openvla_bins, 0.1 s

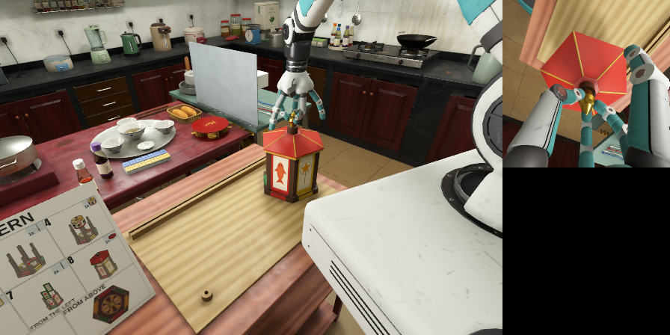R 135 -159 876, 3 82 57, -38 -52 77, 20, tips 0 -17 146, 89 -29 145, 11 15 146, -10 15 146, -89 -29 145. Base. Camera 642, -3 -83 -56

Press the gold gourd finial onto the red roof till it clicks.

128 127 127 128 128 128 9 128 128 128 128 128 128 128 128 128 128 128 128 128 128 128 128 128 128
